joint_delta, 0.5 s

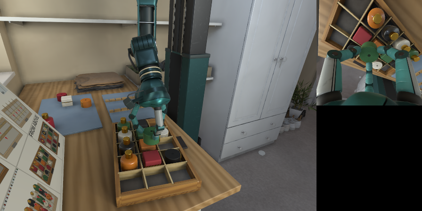R joints -67 0 113 14 -75 159, 197 334 879, 0 -1 -100, -3 -100 1, 46, tips 0 -32 152, 27 16 152, -27 16 152. Torso joints 749. Base. Camera 382 768 1179, -39 -82 -42, -91 42 3

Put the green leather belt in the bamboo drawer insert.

R391624294448603576485t500508498i488493496m511494497 B500500500
